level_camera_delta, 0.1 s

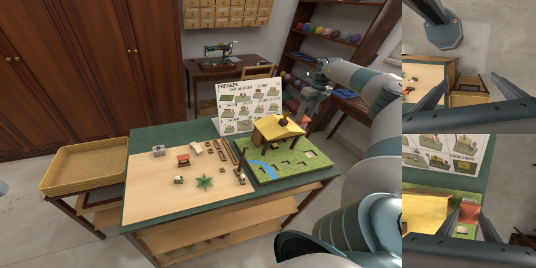R 535 490 681, 1 100 -1, 97 0 25, 57. L -468 296 135, 0 100 0, -89 0 -45, 128. Base. Head -27 41. Camera 1446, 0 67 75, 100 0 0

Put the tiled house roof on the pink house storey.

R498500499500500500489 L500500500 B500500500
